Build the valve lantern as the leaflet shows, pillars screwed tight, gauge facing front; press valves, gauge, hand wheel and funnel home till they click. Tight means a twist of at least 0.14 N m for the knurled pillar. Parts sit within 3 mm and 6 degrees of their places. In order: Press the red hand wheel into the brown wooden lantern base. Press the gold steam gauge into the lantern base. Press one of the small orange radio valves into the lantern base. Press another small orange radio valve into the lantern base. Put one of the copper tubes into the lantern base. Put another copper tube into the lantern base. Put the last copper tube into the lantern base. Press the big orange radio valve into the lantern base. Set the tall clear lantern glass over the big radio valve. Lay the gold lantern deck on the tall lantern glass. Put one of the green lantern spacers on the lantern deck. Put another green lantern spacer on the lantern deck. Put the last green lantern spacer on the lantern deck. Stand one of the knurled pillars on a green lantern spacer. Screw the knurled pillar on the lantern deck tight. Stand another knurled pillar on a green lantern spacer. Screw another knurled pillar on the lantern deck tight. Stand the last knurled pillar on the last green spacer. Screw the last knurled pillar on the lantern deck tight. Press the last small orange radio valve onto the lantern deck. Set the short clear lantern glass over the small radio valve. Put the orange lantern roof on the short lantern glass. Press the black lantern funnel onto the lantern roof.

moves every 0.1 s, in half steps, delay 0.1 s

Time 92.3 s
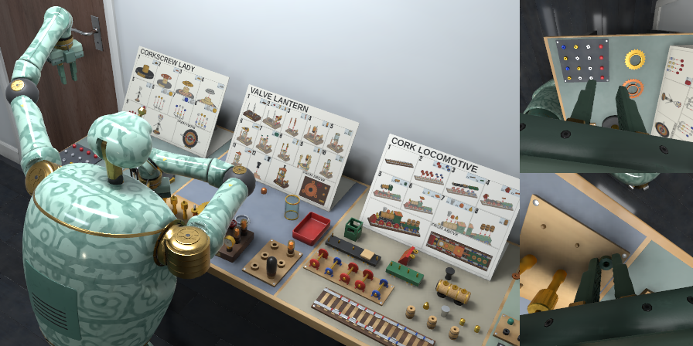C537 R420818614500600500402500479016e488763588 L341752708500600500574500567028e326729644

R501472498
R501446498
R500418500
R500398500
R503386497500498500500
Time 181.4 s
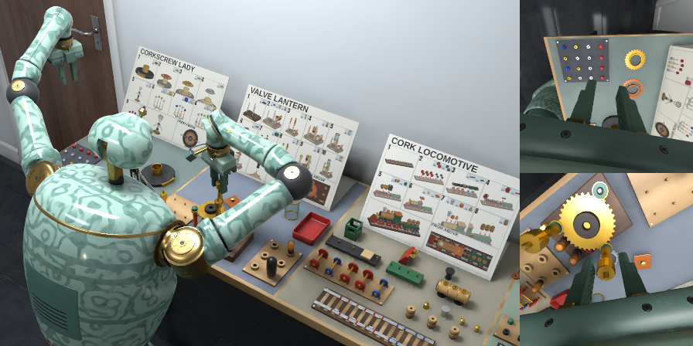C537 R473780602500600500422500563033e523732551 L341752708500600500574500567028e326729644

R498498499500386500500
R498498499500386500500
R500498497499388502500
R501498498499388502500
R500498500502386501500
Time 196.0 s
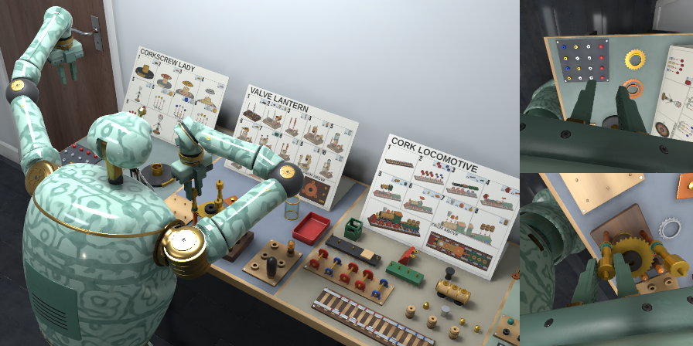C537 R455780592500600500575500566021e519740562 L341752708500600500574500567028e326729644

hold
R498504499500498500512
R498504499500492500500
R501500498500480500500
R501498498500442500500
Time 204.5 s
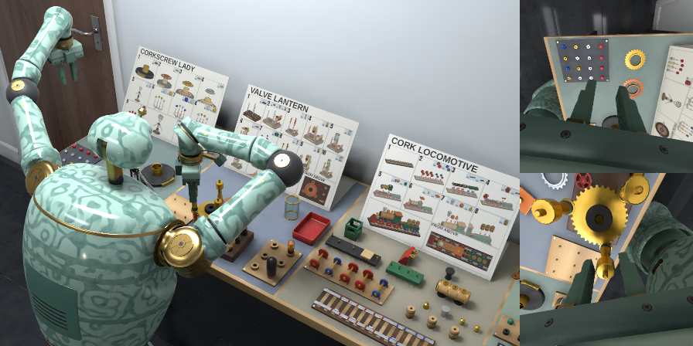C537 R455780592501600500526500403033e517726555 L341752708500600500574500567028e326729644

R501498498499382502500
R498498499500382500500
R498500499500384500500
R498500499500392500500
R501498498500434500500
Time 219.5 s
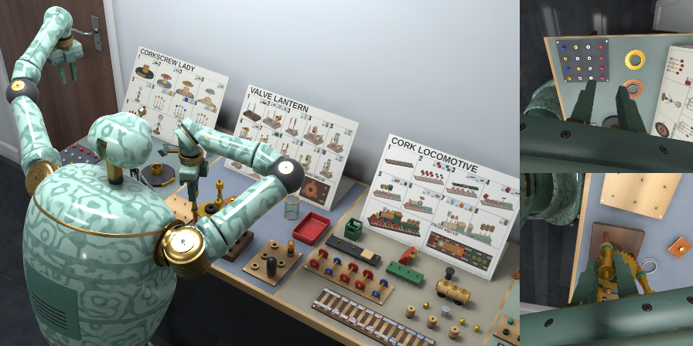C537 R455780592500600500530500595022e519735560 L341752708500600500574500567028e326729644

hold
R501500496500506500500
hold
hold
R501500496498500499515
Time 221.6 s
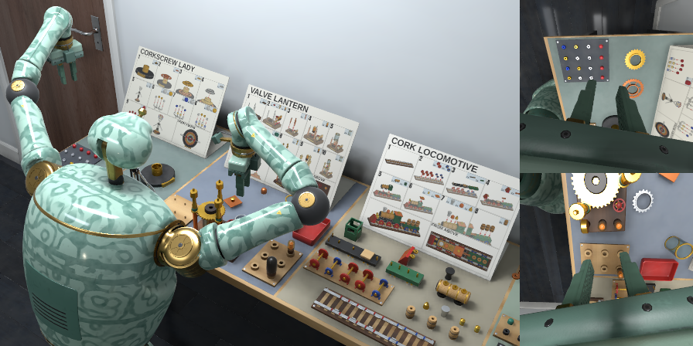C537 R496769581499600501530500595036e534735520 L341752708500600500574500567028e326729644

R593576476500492497500
R592576477500494497500
R586578478500494497500
R576580480500494497500
R551574485500496497500
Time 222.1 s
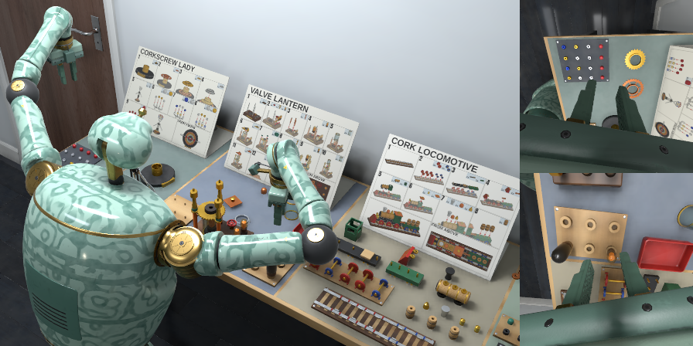C537 R521790575499600500523500597036e536748504 L341752708500600500574500567028e326729644

R525564492
R508538496
hold
hold
R500500497500498500500
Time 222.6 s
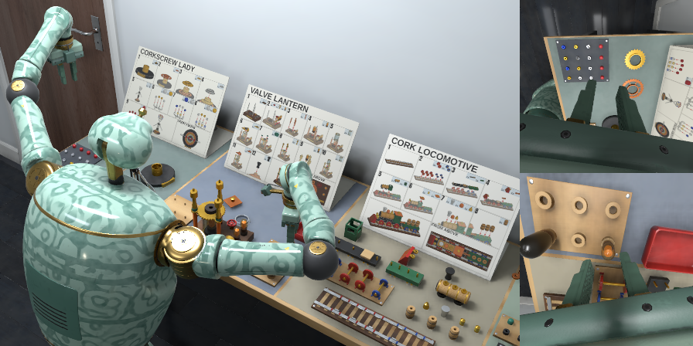C537 R526801573500600500522500597036e536752502 L341752708500600500574500567028e326729644

hold
R500500500
R500502500
R499518502
R499536504
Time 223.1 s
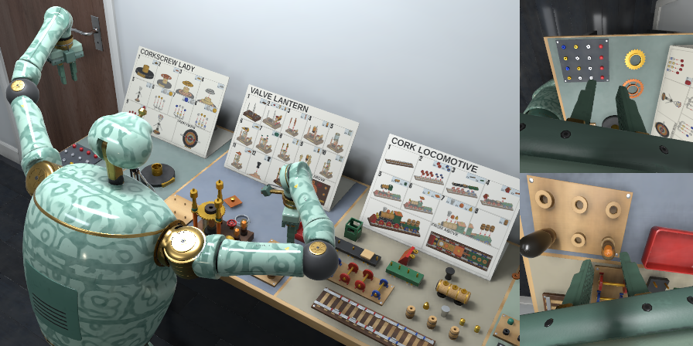C537 R526801574500600500521500598036e537752502 L341752708500600500574500567028e326729644

R499542504
R499540502
R498524499e500502500
hold
hold
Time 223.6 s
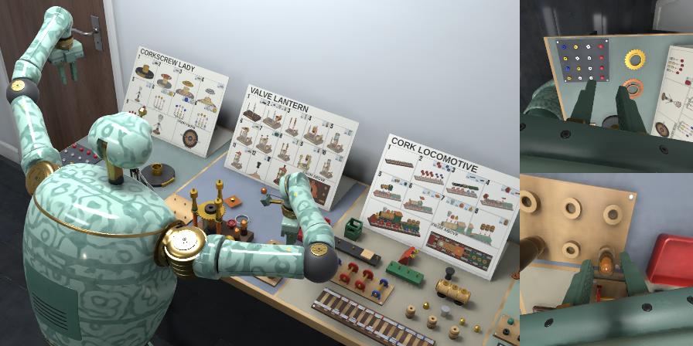C537 R526811574500600500521500598036e537754503 L341752708500600500574500567028e326729644

hold
R500500500500500500464
hold
hold
hold
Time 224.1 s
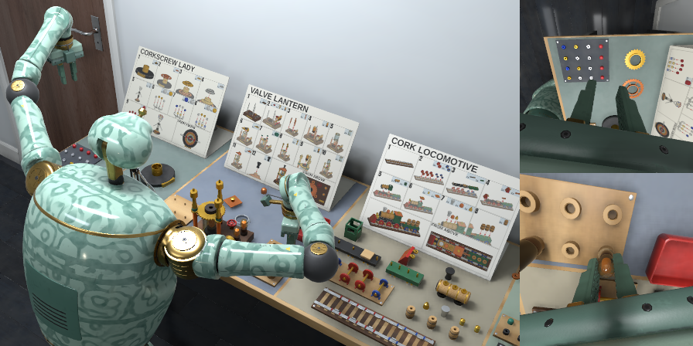C537 R526811574500600500521500598019e537754503 L341752708500600500574500567028e326729644

R498494499
R498472499
R497444500
R479422506
R454410511500496500500
R428414521500492500500
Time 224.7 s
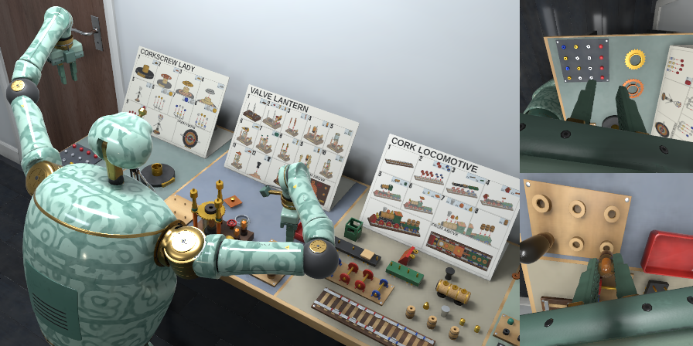C537 R523797575500600500521500598019e537749505 L341752708500600500574500567028e326729644

R409424526499490502500
R399428528499490502500e491452568
R399430528500490500500e483446574
R399430528502490501500e476446576
R398432530500490503500
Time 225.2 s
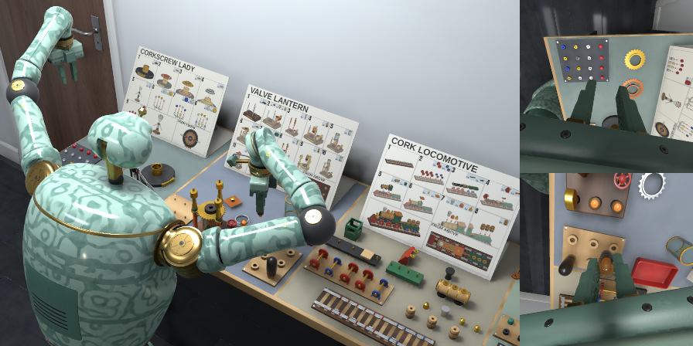C537 R497776583501600500512500599019e533735524 L341752708500600500574500567028e326729644

R395436530500490503500
R396450528500490503500
R407500524500492503500
R424552520499494502500
R456572513502496501500
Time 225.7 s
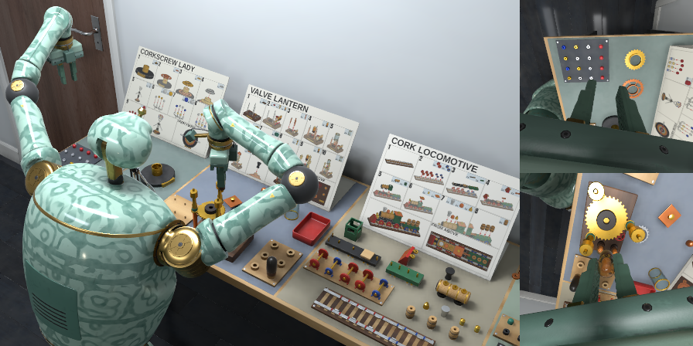C537 R471768590501600500504500600019e524729547 L341752708500600500574500567028e326729644

R481564505502498501500
R496536499
R498512499
hold
hold
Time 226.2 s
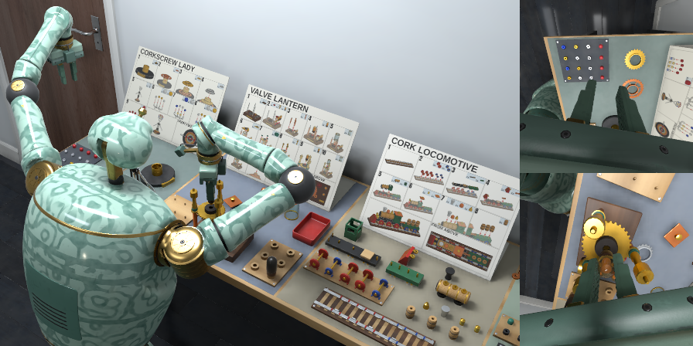C537 R467779592500600500502500600019e525734550 L341752708500600500574500567028e326729644

R498506499
R498514499
R500516500
R500514500
R500514497
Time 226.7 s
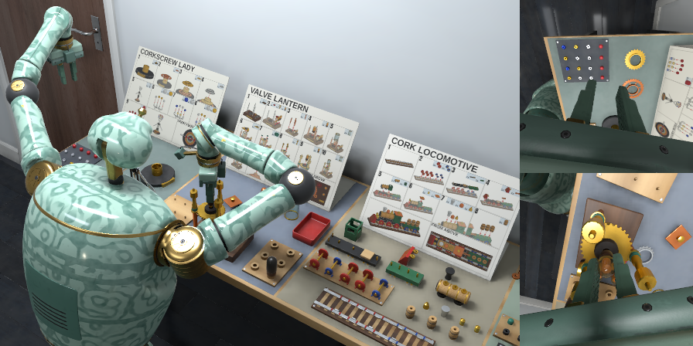C537 R467782592500600500502500600019e525736550 L341752708500600500574500567028e326729644

R500518500
R500522500
R500524500
hold
hold
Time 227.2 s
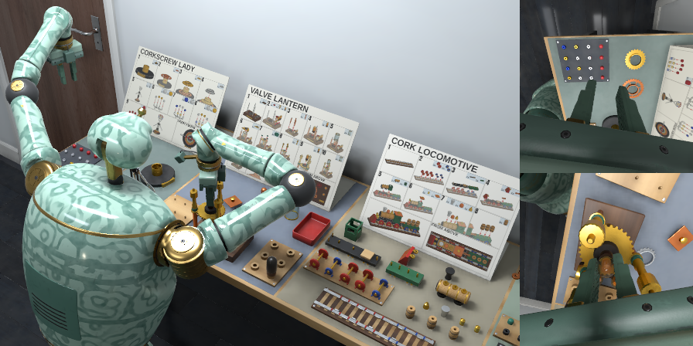C537 R467784592500600500502500600019e526737550 L341752707500600500574500567028e326729644

R500508500
R500500500
R500498500
R500496500
hold
hold
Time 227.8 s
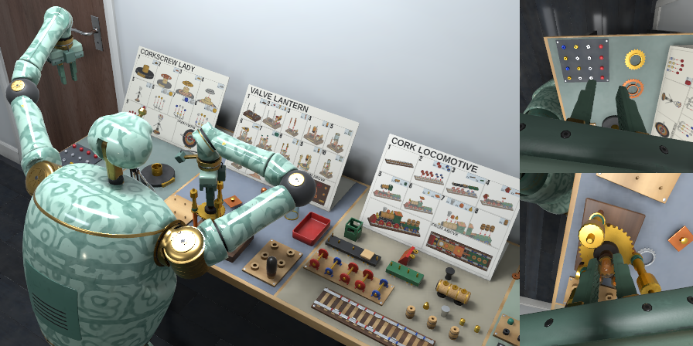C537 R467784592500600500502500600019e525737551 L341752708500600500574500567028e326729644

R500496500502500501512
hold
hold
R500498497
R500484497
R498460499
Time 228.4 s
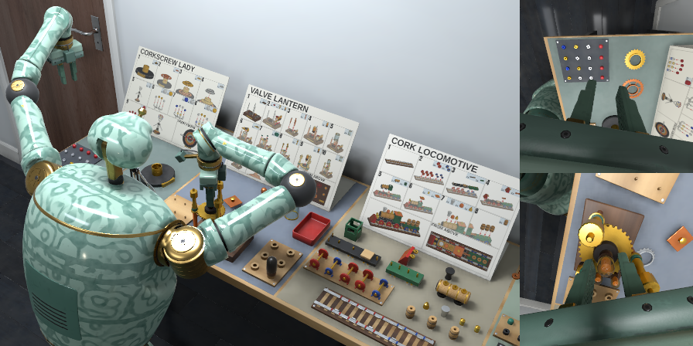C537 R467783592499600500502500600031e526737550 L341752708500600500574500567028e326729644

R507436504498498499500
R522416511498496499500
R549430522500492500500
R582474536500488500500
R600518546500484500500
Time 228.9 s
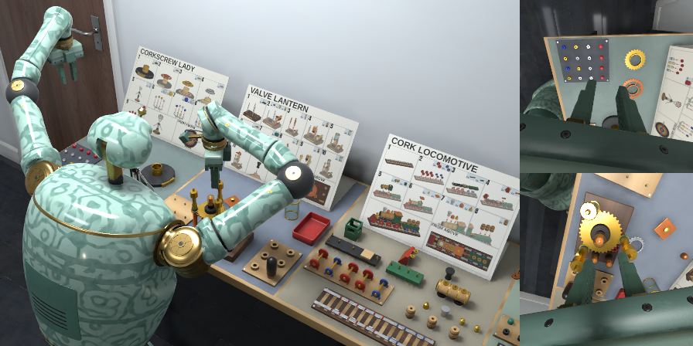C537 R475767596500600500497500600031e525728544 L341752708500600500574500567028e326729644

R603544548501484498500
R600558546501484498500
R596564543501484498500
R596566543501486498500
R598564545501486498500
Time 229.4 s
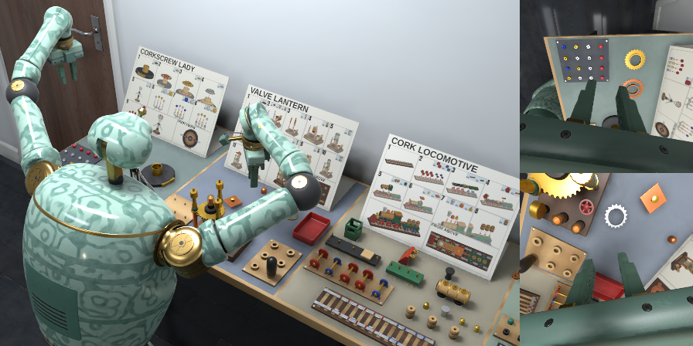C537 R502780608499600500482500598031e529736542 L341752708500600500574500567028e326729644

R595564545501484498500
R591564544501486498500
R577560535503488497500
R556554526503490497500
R533540514
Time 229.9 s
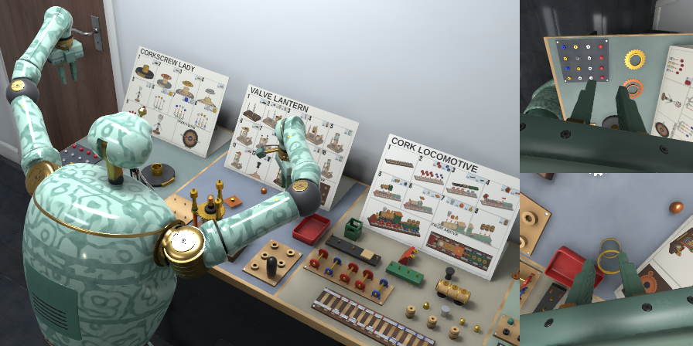C537 R526796619499600500470500595031e529744548 L341752708500600500574500567028e326729644

R512520505
hold
hold
hold
hold
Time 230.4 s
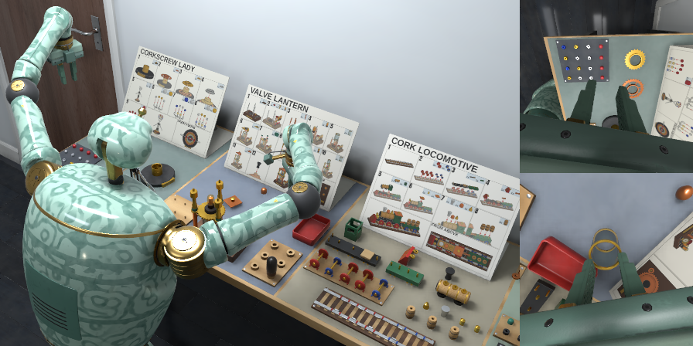C537 R529800621500600501469499595031e529745548 L341752708500600500574500567028e326729644

R500500500498500499534
hold
hold
R500498497
R498506496
R495520496
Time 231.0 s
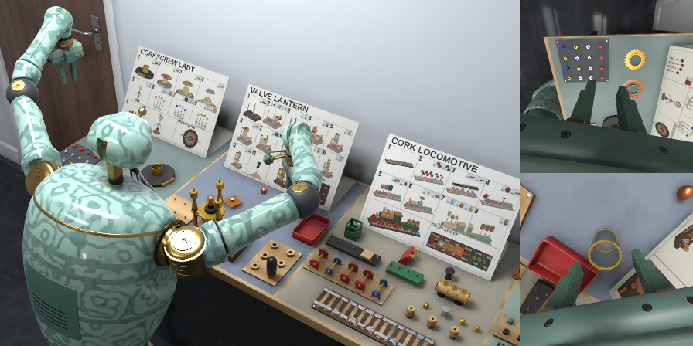C537 R529800621500600500469500595065e529746548 L341752708500600500574500567028e326729644

R494532498
R497540497
R498532499
R498514499
hold
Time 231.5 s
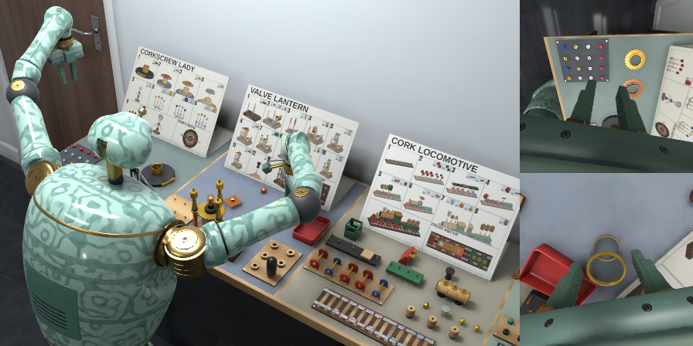C537 R528809621500600500469500595065e530750548 L341752708500600500574500567028e326729644

hold
hold
R501500498500500500477
hold
hold
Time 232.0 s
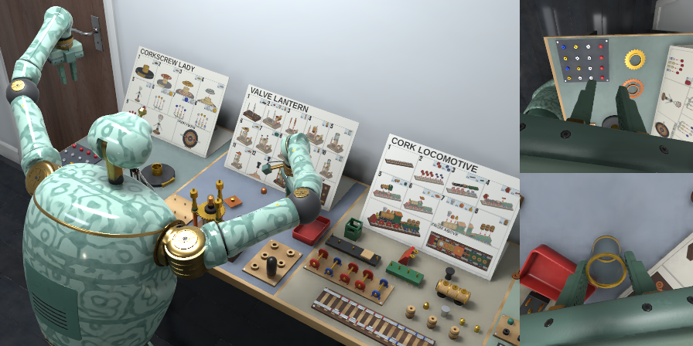C537 R528809620500600500469500595045e530750548 L341752708500600500574500567028e326729644

R498498499
R498482499
R500456500500500500496
R491426495
R472402487500502500500
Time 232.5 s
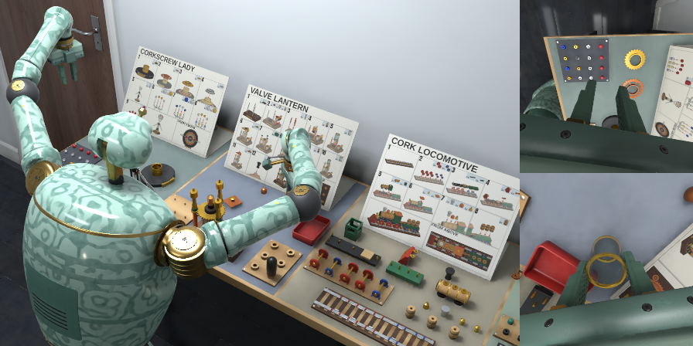C537 R527800620500600500469500595045e529745548 L341752708500600500574500567028e326729644

R448398475500508500500
R424408463500510500500
R410418455499512502500
R406420454499514502500
R405420455499514502500
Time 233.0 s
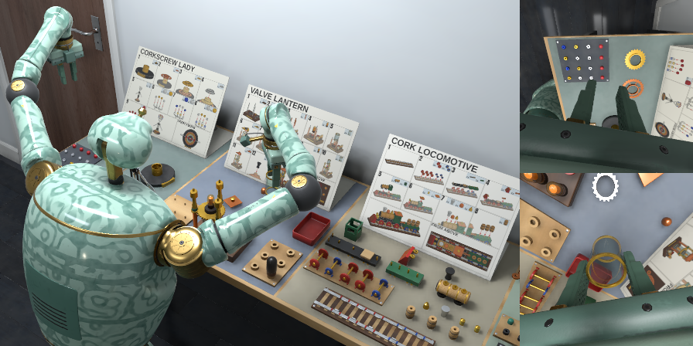C537 R507775611501600501479499598045e528732542 L341752708500600500574500567028e326729644

R403420454499512502500
R400424451499512502500
R399430450499514502500
R396450450499514502500
R390478448499514502500
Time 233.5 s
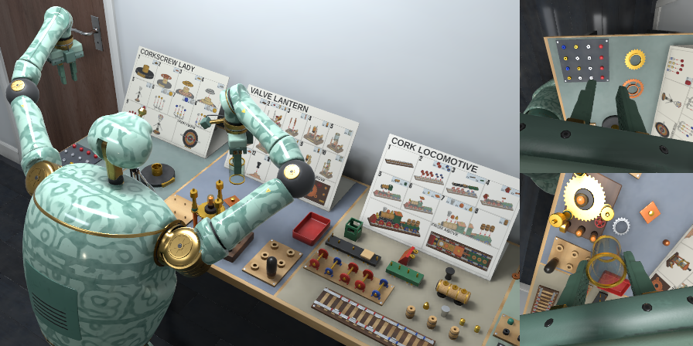C537 R479757598501600501491499600045e522722543 L341752708500600500574500567028e326729644

R409512456499512502500
R451544475e502520520
R482548490497502503500
R495526496
hold
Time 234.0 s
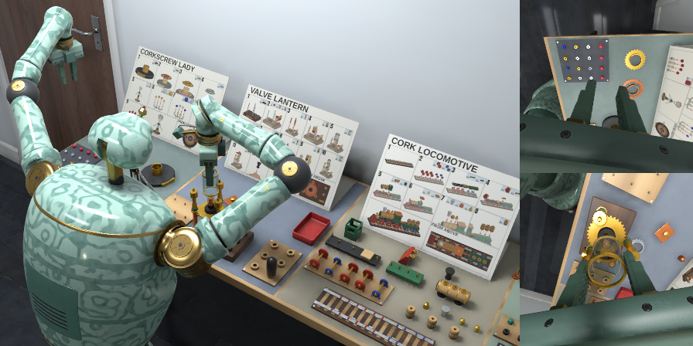C537 R467764592500600499497501600045e521725547 L341752708499600500574501567028e326729644

hold
hold
R500528500
R500554500
R501560498
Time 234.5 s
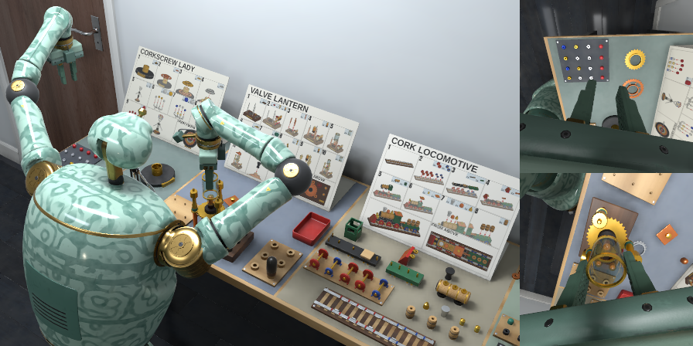C537 R467770592500600499497501600045e523729548 L341752708500600500574500567028e326729644

R500552497
R498536499
R498522499
R500516500
R501512498
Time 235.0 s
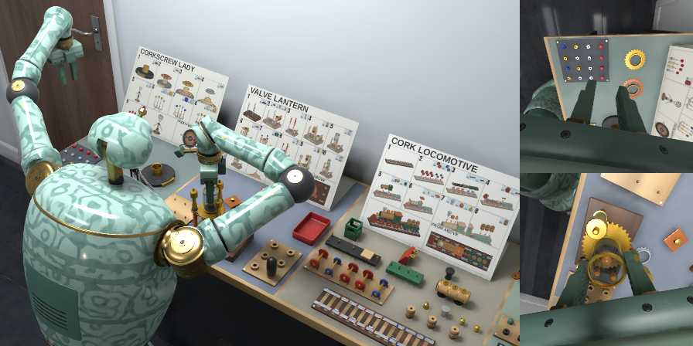C537 R467780592500600499497501600045e525734550 L341752708500600500574500567028e326729644

R500506497
hold
hold
R498500499500500500510
R498500499500500500509
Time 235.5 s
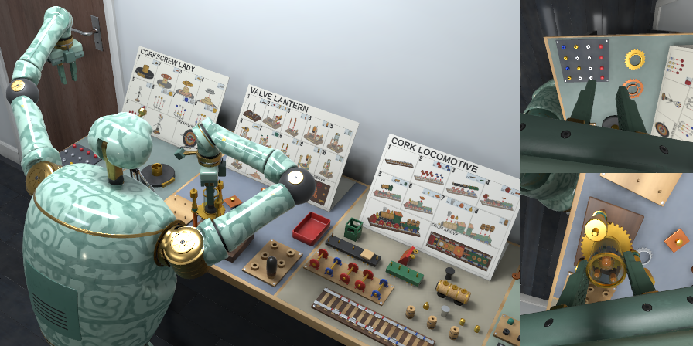C537 R467781592500600500497500600053e525735550 L341752708500600500574500567028e326729644

hold
hold
R501486498
R501460498
R501428498
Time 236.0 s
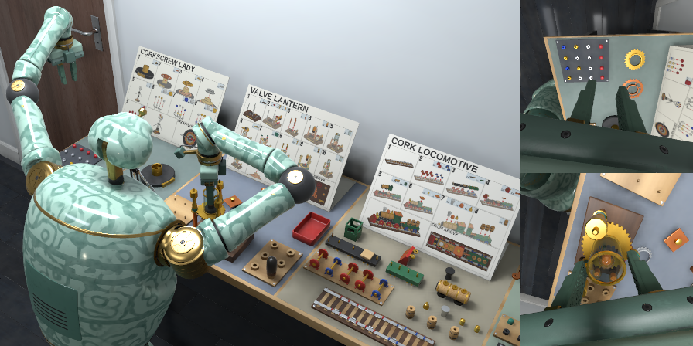C537 R467777592500600499497501600054e524733549 L341752708500600500574500567028e326729644

R504402495
R526408478
R559436450
R584470432
R595500423
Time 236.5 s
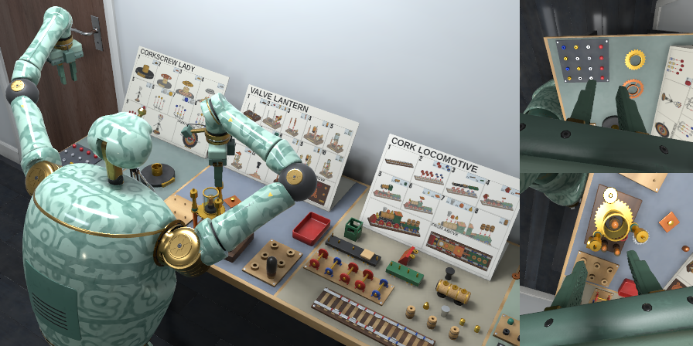C537 R478758582500600500497500600054e527724533 L341752708500600500574500567028e326729644

R595522423
R592538423
R592544423500498497500
R592546423
R590546426
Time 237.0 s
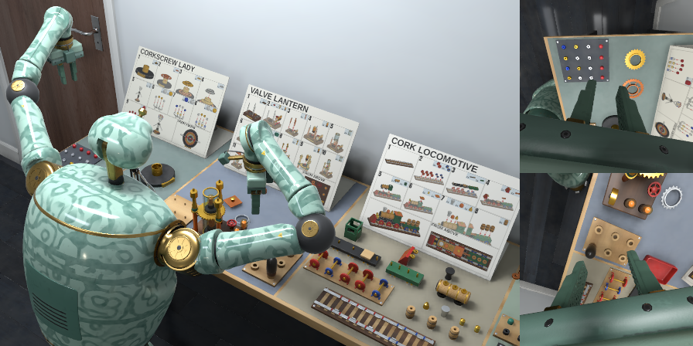C537 R504767561500600501496499600054e533738500 L341752708500600500574500567028e326729644

R585546428498500499500
R575540437
R559532450
R537520468
R517510486
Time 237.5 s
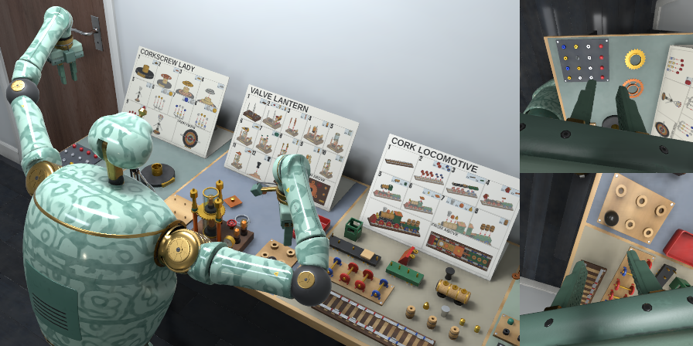C537 R522777547499600501496499600054e530753481 L341752707500600500574500567028e326729644

hold
hold
hold
B500498501
B501491503
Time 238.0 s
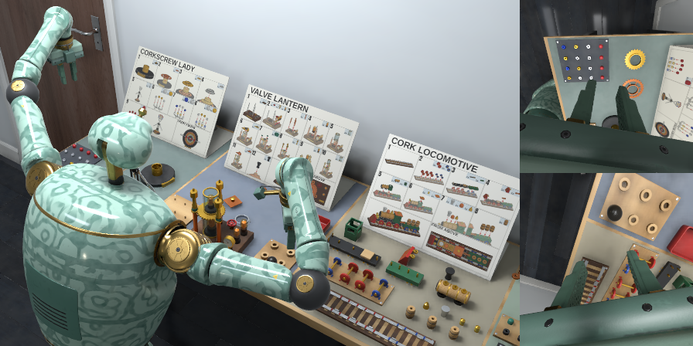C537 R522777546500600500496500600054e530753481 L341752707500600500574500567028e326729644

B503480505
B504470508
B505462511
B507454514
B508447516
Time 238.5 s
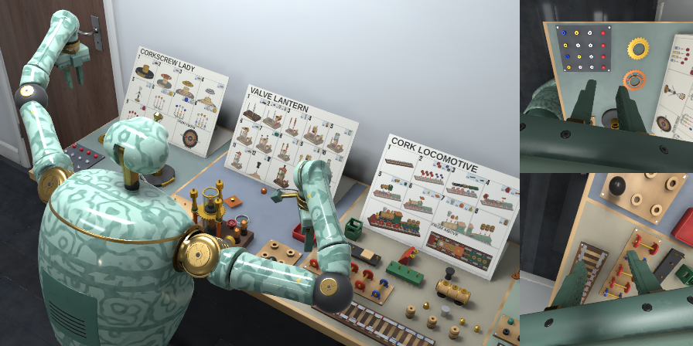C537 R538777544500600500492500600054e548753479 L351753698500600500572500570028e338729634

B508442517
B509437518
B510435519
B510434519
B509435519
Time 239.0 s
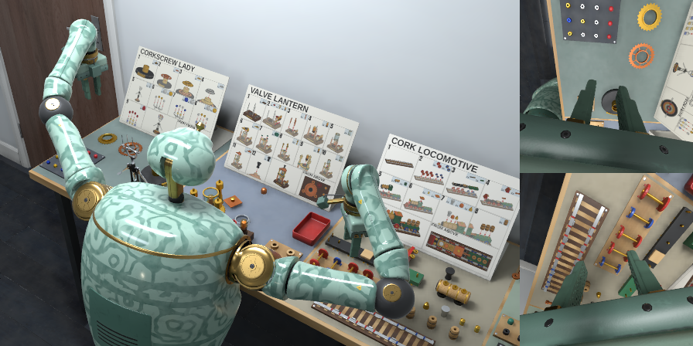C537 R568777540500600500485500599054e583753476 L371752681500600500566500575028e362729616

B509439518
B508443517
B507448515
B507455513
B505464510
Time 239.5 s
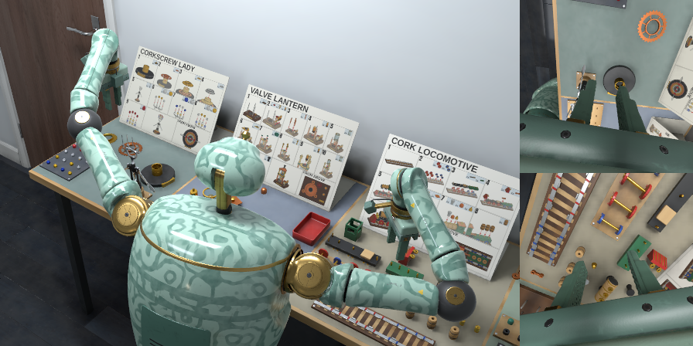C537 R595777538500600500479500598054e613753475 L389752667500600500562500579028e384729602

B503473507
B502483505
hold
B501498500
hold
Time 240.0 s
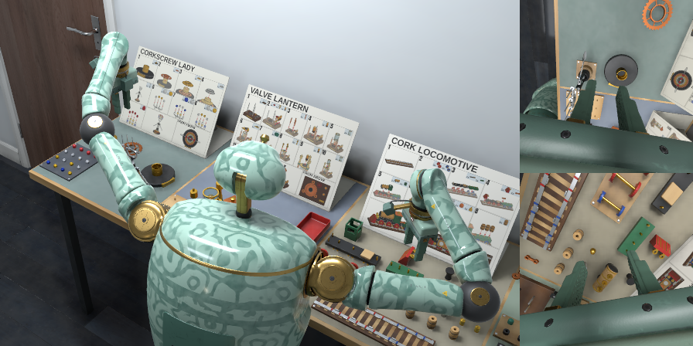C537 R602777538500600500477500597054e621753475 L394752663500600500560500580028e391729598

B500498501
B500497501
B500497501
B501496501
B501494502
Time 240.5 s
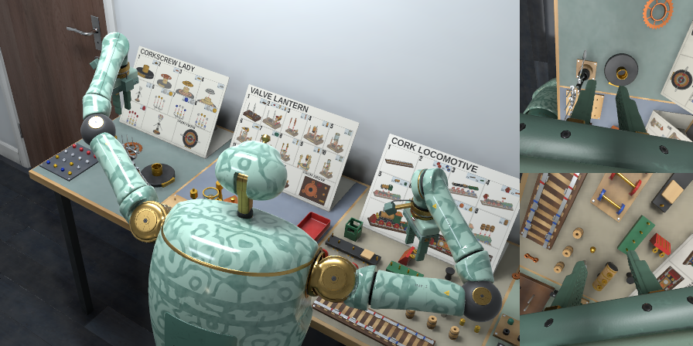C537 R603777538500600500477500597054e623753475 L395752663500600500560500580028e392729598

B501493502
B501493502
B501493502
B501492503
B501491503
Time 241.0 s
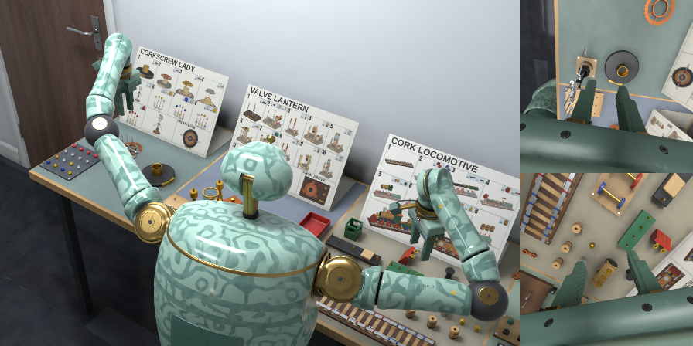C537 R607777538500600500476500597054e627753476 L397752661500600500559500580028e395729596

B501490503
B501490503
B501490503
B502490503
B502490503
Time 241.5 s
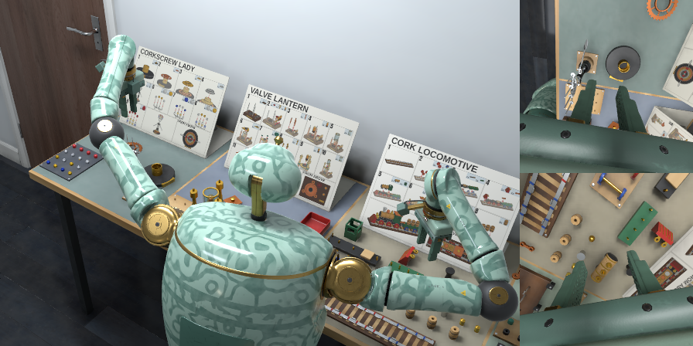C537 R612777538500600500475500597054e633753476 L401752658500600500559500581028e399729593

B501490503
B501489503
R498498499 B501489503
B502490503
B502490502
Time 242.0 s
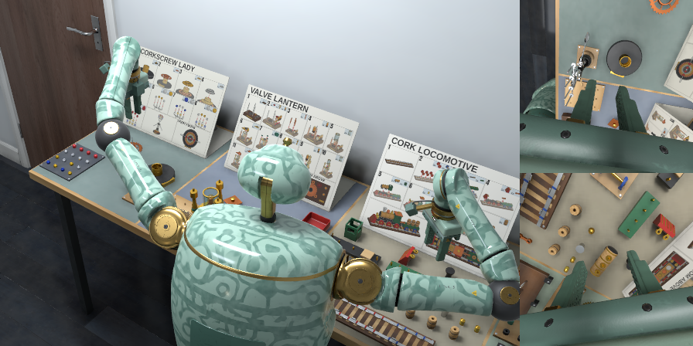C537 R617777538500600500474500597054e639753477 L405752656500600500558500582028e404729591

B501490502
B501491503
B501492503
B501492502
B501492502
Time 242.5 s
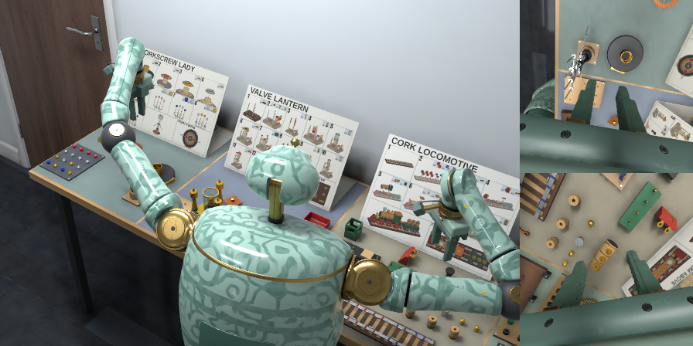C537 R621777539500600500473500596054e644753477 L408752654500600500557500582028e407729589

B501493502
B501494502
B501495502
B501495501
B500496501
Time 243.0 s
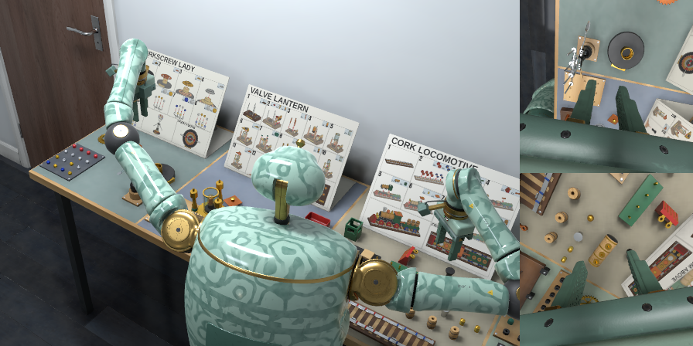C537 R624777539500600500472500596054e647753477 L410752653500600500556500583028e410729588

B500497501
hold
hold
hold
hold
hold
